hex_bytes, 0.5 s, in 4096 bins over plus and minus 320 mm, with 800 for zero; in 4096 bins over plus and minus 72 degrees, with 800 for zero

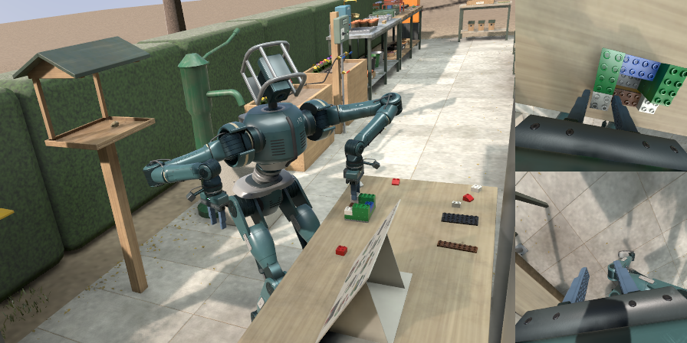R -222 781 1464, 1 100 -1, -68 1 74, 46. L 321 853 1739, 1 100 1, -44 1 -90, 40. Base. Camera 917, -4 38 93, 99 10 0

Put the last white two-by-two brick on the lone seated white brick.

80080080080080080095F8117E775F8017FF7E49CF800800800
